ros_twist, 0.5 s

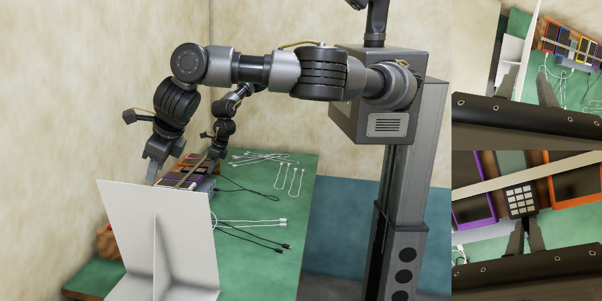R 595 -282 114, 30 -8 -95, -25 -97 0, 11. L 673 431 402, 34 -35 -87, -24 -93 27, 35. Base. Camera 485 1240 732, 3 -94 -33, -100 -3 0

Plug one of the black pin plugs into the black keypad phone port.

right_twist: {linear: {x: -0.001, y: 0.000, z: -0.001}, angular: {x: 0.00, y: 0.00, z: 0.00}}
right_gripper: {position: 0.026}
left_twist: {linear: {x: 0.000, y: 0.000, z: 0.000}, angular: {x: 0.00, y: 0.00, z: 0.00}}
left_gripper: {position: 0.035}
cmd_vel: {linear: {x: 0.000, y: 0.000}, angular: {z: 0.000}}
